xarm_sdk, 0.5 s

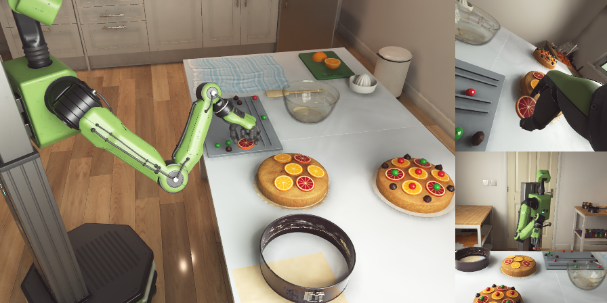R 527 -379 100, 7 -6 -100, 63 -77 9, 36, tips 15 11 124, 15 79 125, 6 44 68, -10 42 61. Base. Camera -259 -1182 907, 52 60 -61, 75 -66 0
arm.set_servo_cartesian([526.5, -379.1, 99.9, 174.6, -1.1, 39.4])
arm.set_gripper_position(318)
arm.move_thumb(15.3, 10.6, 124.0)
arm.move_index(15.0, 78.7, 125.2)
arm.move_middle(6.0, 44.3, 68.1)
arm.move_ring(-9.7, 41.6, 60.8)
base.move(0.0, 0.0, 0.0)

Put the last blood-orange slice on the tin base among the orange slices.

arm.set_servo_cartesian([517.9, -479.7, 99.6, 169.6, -5.6, 19.9])
arm.set_gripper_position(186)
arm.move_thumb(15.8, 15.4, 123.6)
arm.move_index(15.4, 74.1, 124.8)
arm.move_middle(6.0, 44.3, 68.0)
arm.move_ring(-9.7, 41.7, 60.7)
